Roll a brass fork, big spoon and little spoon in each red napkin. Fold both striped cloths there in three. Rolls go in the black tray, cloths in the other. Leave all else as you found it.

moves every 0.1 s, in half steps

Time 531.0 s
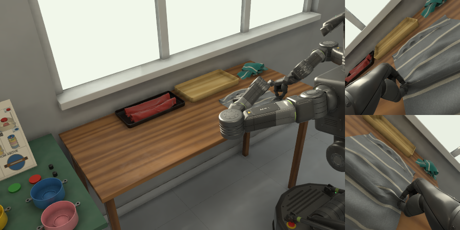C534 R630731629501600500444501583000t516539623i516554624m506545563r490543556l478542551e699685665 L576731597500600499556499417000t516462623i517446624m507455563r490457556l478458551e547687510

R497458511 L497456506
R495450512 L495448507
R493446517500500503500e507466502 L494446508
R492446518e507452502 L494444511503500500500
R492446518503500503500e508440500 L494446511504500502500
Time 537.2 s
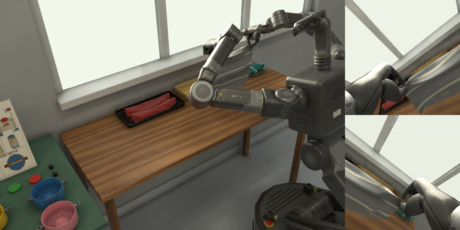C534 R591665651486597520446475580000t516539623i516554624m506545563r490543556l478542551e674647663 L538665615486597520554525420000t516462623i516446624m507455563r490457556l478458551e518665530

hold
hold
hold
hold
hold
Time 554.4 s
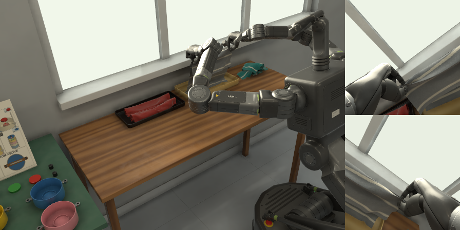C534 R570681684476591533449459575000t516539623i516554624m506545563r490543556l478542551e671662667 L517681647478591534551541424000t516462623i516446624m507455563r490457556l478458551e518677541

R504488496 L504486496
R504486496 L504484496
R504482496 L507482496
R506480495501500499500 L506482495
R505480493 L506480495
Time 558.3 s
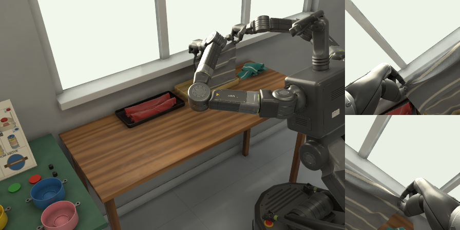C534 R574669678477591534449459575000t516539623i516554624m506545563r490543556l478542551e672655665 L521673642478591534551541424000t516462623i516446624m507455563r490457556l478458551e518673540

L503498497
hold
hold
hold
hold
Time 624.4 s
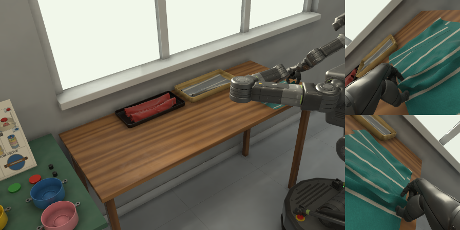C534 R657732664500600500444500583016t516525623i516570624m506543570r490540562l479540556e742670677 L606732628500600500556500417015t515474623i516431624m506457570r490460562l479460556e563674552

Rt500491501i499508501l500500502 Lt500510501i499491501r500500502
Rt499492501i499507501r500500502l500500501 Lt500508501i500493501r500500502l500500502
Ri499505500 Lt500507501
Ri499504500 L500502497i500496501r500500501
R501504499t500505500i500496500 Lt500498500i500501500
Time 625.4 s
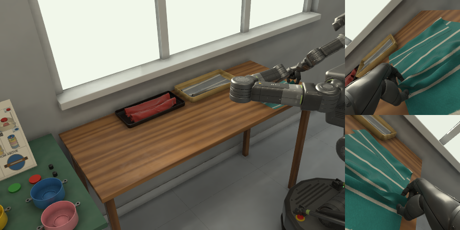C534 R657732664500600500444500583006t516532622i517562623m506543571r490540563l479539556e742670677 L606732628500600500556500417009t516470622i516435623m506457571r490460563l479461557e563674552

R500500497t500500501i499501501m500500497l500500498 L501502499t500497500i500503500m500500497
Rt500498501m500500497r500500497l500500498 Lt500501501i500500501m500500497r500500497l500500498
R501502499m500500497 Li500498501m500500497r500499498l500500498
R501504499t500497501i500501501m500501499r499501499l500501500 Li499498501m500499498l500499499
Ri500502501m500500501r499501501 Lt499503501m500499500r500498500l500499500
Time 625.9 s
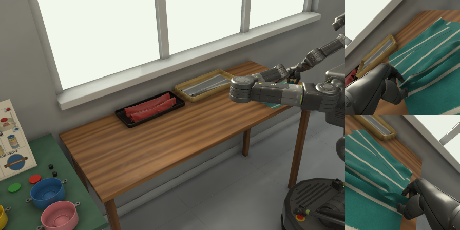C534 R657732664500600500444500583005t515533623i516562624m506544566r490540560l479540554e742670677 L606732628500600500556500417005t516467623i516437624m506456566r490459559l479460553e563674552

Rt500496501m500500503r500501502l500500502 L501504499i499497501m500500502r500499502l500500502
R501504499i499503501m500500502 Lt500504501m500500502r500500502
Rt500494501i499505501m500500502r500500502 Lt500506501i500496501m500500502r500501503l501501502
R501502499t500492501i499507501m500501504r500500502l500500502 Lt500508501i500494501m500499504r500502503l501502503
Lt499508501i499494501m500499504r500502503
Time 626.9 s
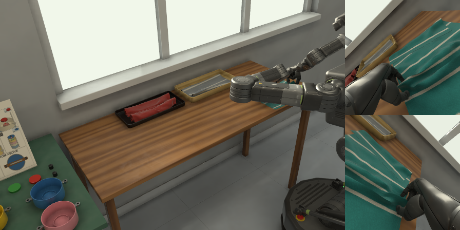C534 R657732664500600500444500583010t515529623i516566625m507543573r490540565l479539559e742670677 L606732628500600500556500417011t515472624i515434625m507456573r490460565l479461559e563674552

Rt501512498i502488497l501500497 Lm500500497r500500497l501500497
Ri501492498m500500497r500500497 L501500499t501490498i501508498m500500497r500500497
Rt500505499i500495499m500500497r500500497l501501498 L501500499i501505499m500500497r500500497l501499497
Rt500504499m500500497l500500498 L501500499t500496499m500500497r500500497
Rt500502500i500499500m500500497r500500497l500500498 Lt500498500i500502500m500500497l500500498
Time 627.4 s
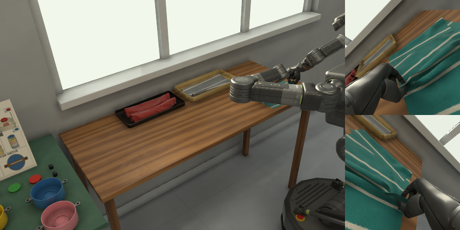C534 R657733664500600500444500583000t516539621i517555622m507544568r490540560l479540555e742670677 L606733628500600500556500417000t516460622i517444623m507456568r490460561l479460555e563674552

R501502499t500499501i500501501m500500497l500500498 L501502499t500500501i500500501m500500497r500500497l500500498
Rt500498501i500502501m500500497r499501498l500501498 Lt499502501i499498501m500500497r500499498
Rt499496502i499503502m500501499 L501504499m500499499l500499499
Rm500500501r499501501l500501501 Lt499503501i499497501m500500501r499498500l500499500
R501504499t499495502i499504502m500500503l500500502 Lm500500503r499499502l500500502
Rt500497501i500503501m499499504r500500503l500499503 Lt499504502i499496502m500501504r500500503
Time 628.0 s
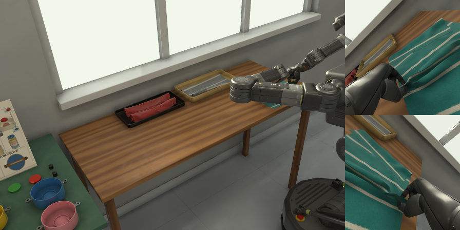C534 R657732664500600500444500583000t515538623i516556624m507544566r490541559l478541554e742670677 L606732628500600500556500417000t516461622i516444623m507456566r490459559l479460553e563674552

Rr500500503 Lr500500503l500501503
Rt500497501m500500503r500500503l501499502 Lm499500503r500500503
Ri499503501l501500502 Lt500503501l500500502
Rt499496501m500500502r500500502 Lm500500502
R501504499m500500502 L500504497m500500502r500501501l501500501
R501502499t499498502i499502502m500500504r500499503l500499503 L500502497i500498501m500500504r500501503l501501503
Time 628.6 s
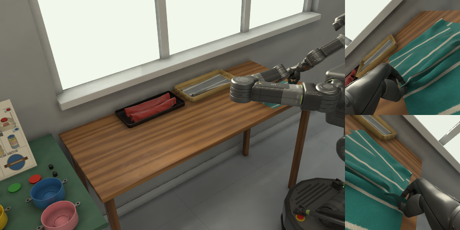C534 R657732664500600500444500583000t515538623i516557624m506543571r490541563l479540557e742670677 L606732628500600500556500417000t515462623i516444624m506457571r490459563l478460557e563674552

Rt500498501i500502501l500499502 Lt500500501i500499500m500500503
R501502499t500504499i500497499m499500500r500499500l501500500 L500500497t501495499i501504499m500500499r500499500l500499500
R501502499t501510497i502490497m500500497r500500497l501500497 Lt501490497i501509497m500500497r500500497l501500497
R501500499 Lt501490496m500500497r500500497l501500497
Rt501509497i502491497m500500497r500500497l501500497 Lm500500497r500500497l501500497
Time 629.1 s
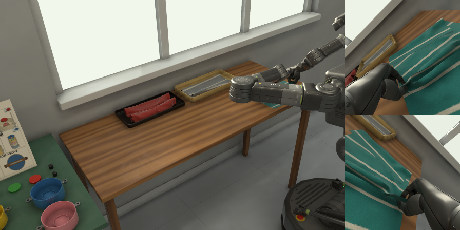C534 R657732664500600500444500583000t516540623i517554625m506543571r490540563l479539557e742670677 L606732628500600500556500417000t516460623i516445624m506456571r490460563l479461557e563674552

Rt500510497i501491496m500500497r500500497 Lm500500497r500500497
Rt501510497m500500497l500501498 Lm500500497l500500498
Rm500500497r500500497l500500498 Lm500500497r500500497l500500498
Rm500500497l500500498 Lm500500497l500500498
Rm500500497r500501497l500501498 Lm500500497r500499497l500499498
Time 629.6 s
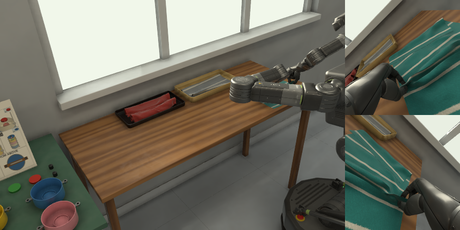C534 R657732664500600500444500583000t515540623i516555624m506544567r490540559l479539553e742670677 L606732627500600500556500417000t516460623i516445624m506456566r490460559l479460553e563674552

Rm500500497l500501498 Lm500500497l500499498
R503496500m500500497 L500496500
R503488500m500501498r500501499l500501499 L500486500m500499498r499499499l500499499
R501474501499498501500 L499474501
R501460501m500501499r500501499l500501499 L497460503l500499499
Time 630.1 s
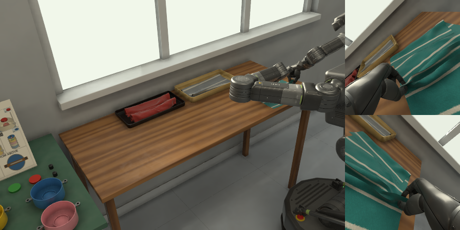C534 R658729664500600499443501582000t515541623i516555624m507545563r490541557l478541551e743669677 L606729628500600500556500417000t516460623i516445624m507455563r490458557l478459551e563673552

R503450503r500501499 L496450504r500499499
R501444504r499502499 L495444507
R498442507501500501500 L494442508r500499499
R495440510504500502500 L492442510503500503500
R494442511506500503500e500470494 L491442511504500504500e504470499
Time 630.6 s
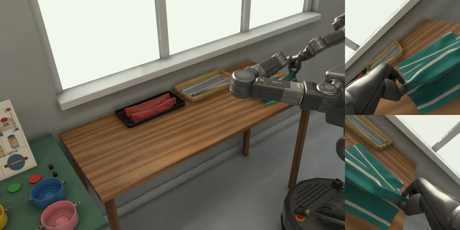C534 R657717666499600500443499582000t515541623i516555624m507545563r490543556l478542551e745664676 L604717630500600501556501417000t516460623i516445624m507455563r490457556l478458551e563667551

R492442510506500503500e500468494 L492442512506500503500e507470502
R492442512506500503500 L492440512506500503500e506472500
R492444512506500503500 L492444512506500503500e506474500
R491444514506500503500 L491442514507500505500e506476500
R491444514505500506500 L491444514507500505500
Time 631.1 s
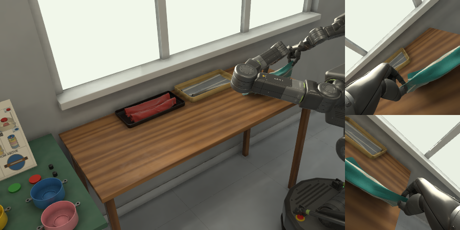C534 R655702670496600506443493582000t515541623i516555624m507545563r490543556l478542551e745657674 L602702634496600506556507417000t516460623i516445624m507455563r490457556l478458551e564660551

R491440514505500506500 L491442514
R494444511506500503500 L492444512504500504500
R492440510506500503500 L494442511507500505500
R494442508507500505500 L495442510508500506500
R494442508508500506500 L494440508508500506500
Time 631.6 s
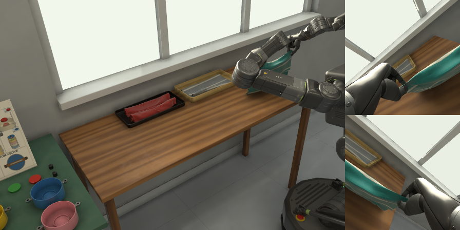C534 R652687673492599511444487582000t515541623i516555624m507545563r489543556l478542551e745652673 L599688637492599511555514418000t516460623i516445624m507455563r490457556l478458551e566655551

R495442507508500506500e499474490 L495440507508500506500
R495442507508500506500 L497440506508500506500e507474496
R497440506510500508500 L497440506510500505500e510474499
R497440506511500506500 L497440506510500505500e509476498
R497440506510500505500 L497442506508500506500
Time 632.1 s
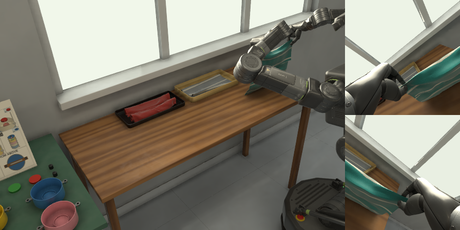C534 R651673675487597518445477580000t515541623i516555624m507545563r489543556l478542551e746646671 L598673639488598518555522419000t516460623i516445624m507455563r490457556l478458551e568649550

R497444506508500506500 L497444506508500506500
R497448506508500506500 L497448506508500506500
R498456504507500505500 L497456503507500505500
R499466501506500503500 L499464501506500503500
R500478500 L499478501
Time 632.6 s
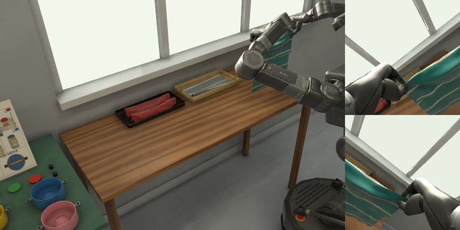C534 R650662677483596524446471579000t515541623i516555624m507545563r489543556l478542551e745642669 L597662641484596524554529421000t516460623i516445624m507455563r490457556l478458551e569645551

R500488500 L500488500501500501500
hold
hold
hold
B500501500
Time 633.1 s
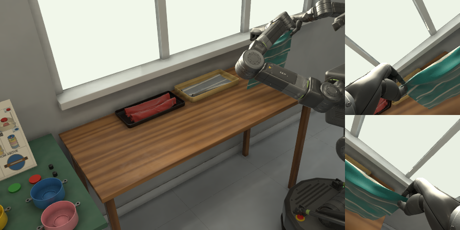C534 R650662677483596524446471579000t515541623i516555624m507545563r490543556l478542551e745642669 L597662641483596524553529421000t516460623i516445624m507455563r490457556l478458551e569645551

B503508500
B506520500
B510533500
B513544500
B517553500
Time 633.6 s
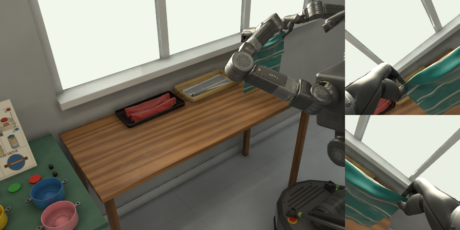C534 R635662673483596524446471579000t515541623i516555624m507545563r489543556l478542551e733642665 L582662637483596524554529421000t516460623i516445624m507455563r490457556l478458551e557645547

B519560500
B519563500
B519563500
B519561500
B518557500
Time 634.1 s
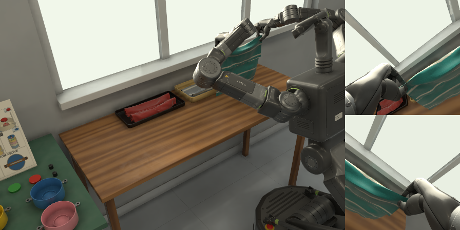C534 R603662663483596524446471579000t515541623i516555624m507545563r489543556l478542551e702642656 L550662627483596524554529421000t516460623i516445624m507455563r490457556l478458551e526645537

B516551500
B513542500
B509531500
B505517500
hold
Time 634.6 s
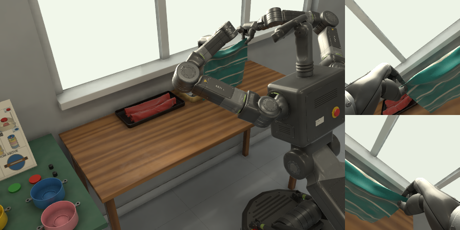C534 R586662657484596524446471579000t515541623i516555624m507545563r489543556l478542551e683642650 L532662621484596524554529421000t516460623i516445624m507455563r490457556l478458551e506645532

L510496502
hold
hold
hold
hold
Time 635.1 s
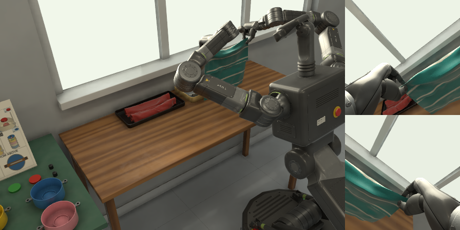C534 R587662658483596524446471579000t515541623i516555624m507545563r489543556l478542551e682642650 L534662622483596524553529421000t516460623i516445624m507455563r490457556l478458551e506645532

hold
hold
hold
hold
hold
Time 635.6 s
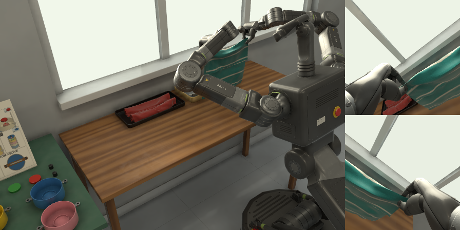C534 R587662658483596524446471579000t515541623i516555624m507545563r489543556l478542551e682642650 L533662622483596524554529421000t516460623i516445624m507455563r490457556l478458551e506645531

hold
hold
hold
hold
hold
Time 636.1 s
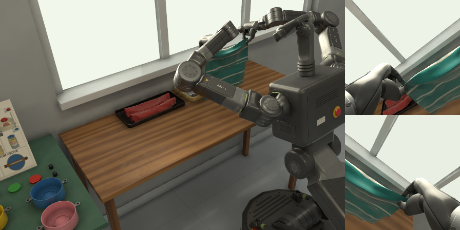C534 R587662658483596524446471579000t515541623i516555624m507545563r489543556l478542551e682642650 L533662622483596524554529421000t516460623i516445624m507455563r490457556l478458551e506645532

hold
hold
hold
hold
hold
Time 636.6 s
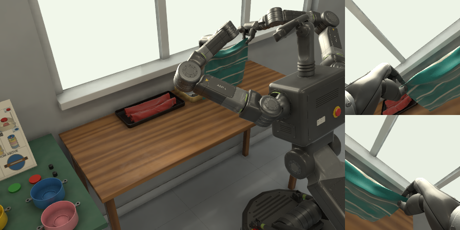C534 R587662658483596524446471579000t515541623i516555624m507545563r489543556l478542551e682642650 L533662622483596524553529421000t516460623i516445624m507455563r490457556l478458551e506645532

R499498501 L499498501
R497498506 L497498506501500501500
R492498510501500501500 L494498511
R491498514504500502500 L491498514503500503500
R491498517504500502500 L489498515504500502500
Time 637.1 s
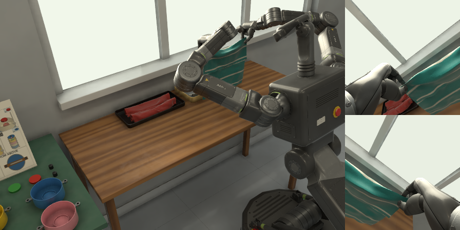C534 R585662660483595525446470578000t515541623i516555624m507545563r489543556l478542551e681642650 L532662624482595525553530421000t516460623i516445624m507455563r490457556l478458551e506645532

R489498518504500502500 L488498516504500502500
R488498519503500503500 L488498519504500502500
R488498519503500503500 L488498519
R488498519503500503500 L488498519503500503500
R489498518506502503500 L488498519506500503500
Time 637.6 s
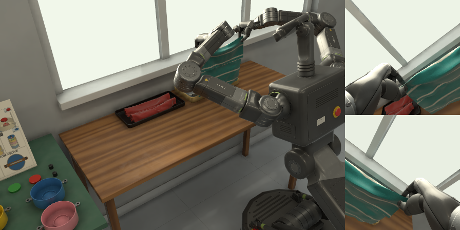C534 R581662666481594527447467578000t515541623i516555624m507545563r489543556l478542551e680644651 L528662630481594527553534422000t516460623i516445624m507455563r490457556l478458551e506647534

R488498516 L489498518
R486498518504500502500 L489498518504500502500
R488498519503500503500 L488498519503500503500
R489498521503500503500 L488498519503500503500
R489498521504500504500 L489498518504500502500
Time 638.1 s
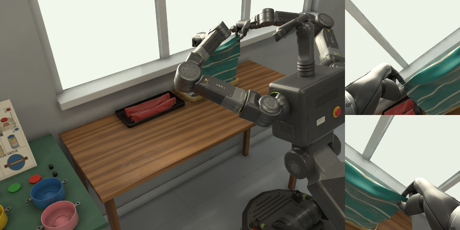C534 R578662670479593530448464577000t515541623i516555624m507545563r489543556l478542551e677645652 L525662634479593530552536423000t516460623i516445624m507455563r490457556l478458551e506648537

R488498519506500503500e492498500 L489498518504500502500
R488498516 L488500519504500502500
R488498516504500502500 L486498518504500504500e501500504
R489502518503500503500 L488502516506500503500
R489506518503500503500 L491504517
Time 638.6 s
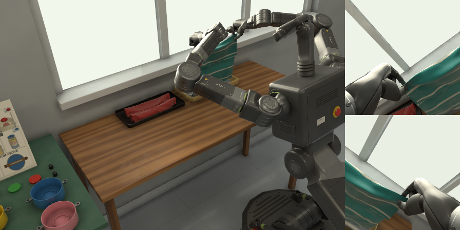C534 R574662676477592533448460576000t515541623i516555624m507545563r489543556l478542551e676645652 L521662640477591533551540424000t516460623i516445624m507455563r490457556l478458551e506649538

R492510512 L492510512
R495514507501500501500 L495514507501500501500
R499512501 L500514500
R501508499 L501508499
hold
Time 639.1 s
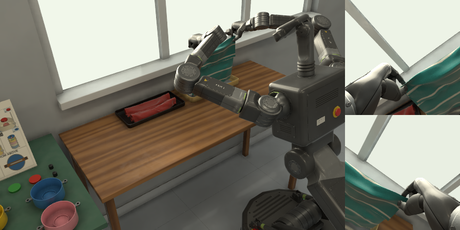C534 R573666678477591534449459575000t515541623i516555624m507545563r489543556l478542551e675648653 L521666642477591534551541424000t516460623i516445624m507455563r490457556l478458551e506651539

L501500499
hold
hold
hold
hold
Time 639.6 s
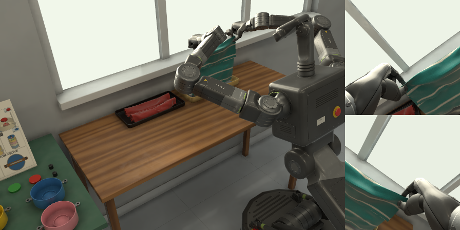C534 R573666678477591534449459575000t515541623i516555624m507545563r489543556l478542551e675648653 L521666642477591534551541424000t516460623i516445624m507455563r490457556l478458551e506651539

hold
hold
hold
R502502496 L502500496
R503506494 L503504494
R503512494501500499500 L502512493
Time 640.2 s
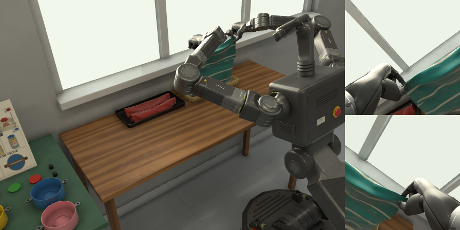C534 R574667677477591534449459575000t515541623i516555624m507545563r489543556l478542551e675648653 L521667641477591534551541424000t516460623i516445624m507455563r490457556l478458551e506651539

R500514497 L499514496499500499500
R496514504 L496514504
R492512510 L491512511
R491512517 L489514515
R489512518 L488512516
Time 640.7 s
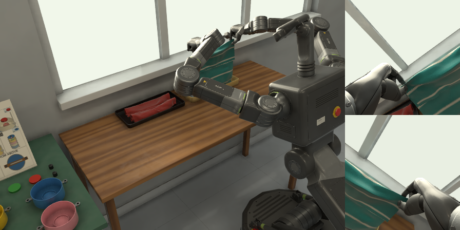C534 R572670679477591534448459575000t515541623i516555624m507545563r489543556l478542551e674650654 L519670643478592533551540424000t516460623i516445624m507455563r490457556l478458551e505653539

R489510518 L489510518
R489510515 L491510517
R489510515 L489510515
R489510515 L489510515e504500510
R489512515500500500500e490502501 L489512515
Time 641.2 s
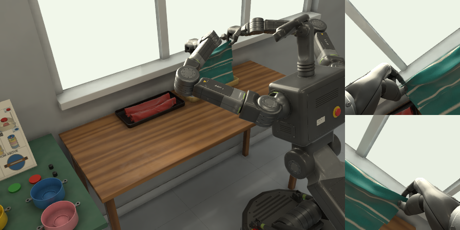C534 R569674684477591534448459575000t515541623i516555624m507545563r489543556l478542551e672652654 L516674648478592533551540424000t516460623i516445624m507455563r490457556l478458551e506655542

R492514515 L491514514
R492514512 L491514514
R492516512 L491514514
R491516514 L491516514
R491514514 L492516512
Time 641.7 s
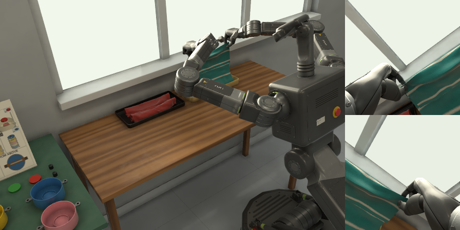C534 R566678688477591534448459575000t515541623i516555624m507545563r489543556l478542551e670654655 L513678652478592533551540424000t516460623i516445624m507455563r490457556l478458551e506657544

R491516514 L492516512
R491516514 L491514514
R492516512 L491516514
R492514512 L491516514
R491516514 L491516511
